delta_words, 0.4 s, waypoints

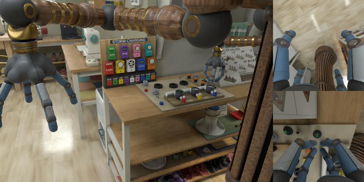R 573 554 1457, -1 100 0, -39 -1 -92, 23, tips 0 -21 179, 22 0 179, 0 22 179, -22 0 179. L -292 312 551, 0 100 0, -65 1 76, 195, tips 0 110 179, 110 0 179, 0 -110 179, -110 0 179. Camera 639, 0 41 91, 100 0 0

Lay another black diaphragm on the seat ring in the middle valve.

R right 20 down 18 away 15 tipaway 0t500499501i500500500m500500500r501500500 L right 0
